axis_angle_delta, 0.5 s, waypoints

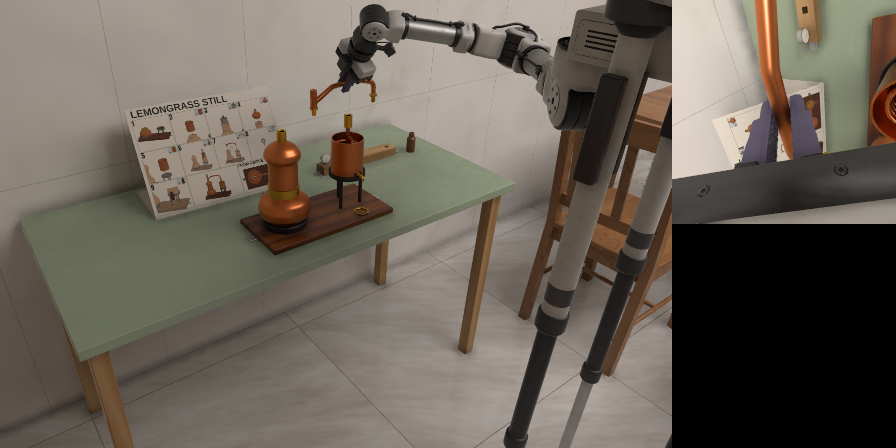R 874 53 1041, 57 -9 -82, -82 2 -57, 13. Base. Camera -253 1007 1493, 66 -55 -52, -63 -77 1

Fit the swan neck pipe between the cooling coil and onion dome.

position: -4.4 7.6 4.4; rotation: -0.05 0.62 0.78 0.1; gripper: 0.0
base: 0.0 0.0 0.0
